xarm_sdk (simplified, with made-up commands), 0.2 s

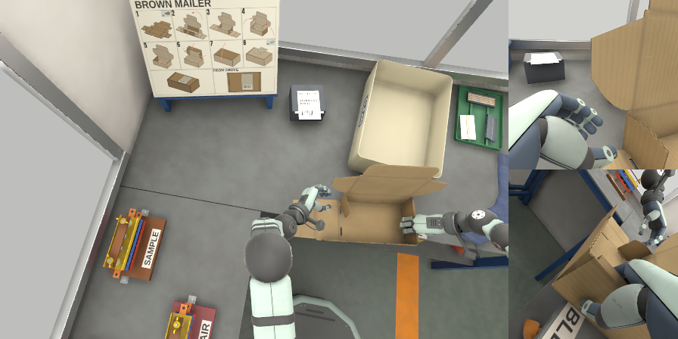R 524 -161 847, -1 5 -100, -4 100 5, 4, tips 14 40 102, 18 55 105, 4 59 104, -11 59 102. L 565 118 894, 15 -78 -61, -99 -16 -4, 26, tips 13 -20 104, 18 -58 105, 4 -58 105, -11 -59 102. Base. Camera 304 302 1827, 32 6 -94, 17 -98 0
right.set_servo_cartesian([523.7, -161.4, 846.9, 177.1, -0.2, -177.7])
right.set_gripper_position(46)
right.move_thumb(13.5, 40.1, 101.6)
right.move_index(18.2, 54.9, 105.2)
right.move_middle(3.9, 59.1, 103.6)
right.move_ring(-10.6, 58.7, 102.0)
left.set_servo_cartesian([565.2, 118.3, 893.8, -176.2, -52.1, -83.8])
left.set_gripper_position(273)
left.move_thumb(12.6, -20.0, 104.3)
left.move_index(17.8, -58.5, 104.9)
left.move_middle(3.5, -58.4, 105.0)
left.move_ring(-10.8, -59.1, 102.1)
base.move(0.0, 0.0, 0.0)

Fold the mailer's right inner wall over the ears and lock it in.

right.set_servo_cartesian([523.4, -161.1, 842.4, 177.3, -0.4, -177.6])
right.set_gripper_position(1)
right.move_thumb(17.2, 63.0, 87.6)
right.move_index(16.6, 30.4, 94.3)
right.move_middle(3.9, 58.8, 103.6)
right.move_ring(-9.7, 54.0, 100.9)
left.set_servo_cartesian([540.5, 112.3, 917.6, -177.9, -48.6, -77.5])
left.move_thumb(12.5, -19.8, 104.0)
left.move_index(17.7, -58.5, 104.9)
left.move_middle(3.6, -58.5, 105.0)
